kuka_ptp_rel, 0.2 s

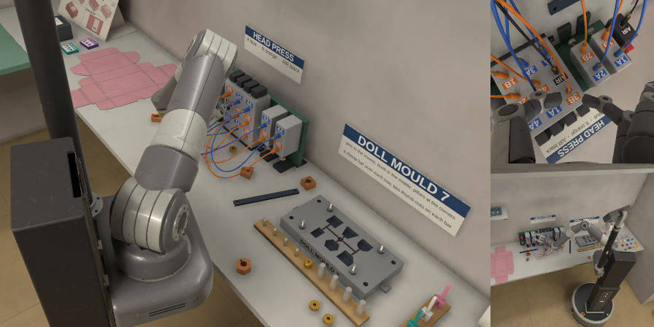R joints -52 66 30 88 -156 68 67, 428 727 184, 73 55 -40, -26 77 58, 33, tips 0 -29 158, 30 125 157, 0 27 160, -30 125 157. Torso joints 867. Base. Camera -22 -604 1107, 30 69 -66, 94 -35 6

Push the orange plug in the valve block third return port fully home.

PTP_REL {A1 -1.92, A2 1.12, A3 -3.53, A4 -3.48, A5 1.47, A6 -3.84, A7 2.45}
GRIP(32.9)
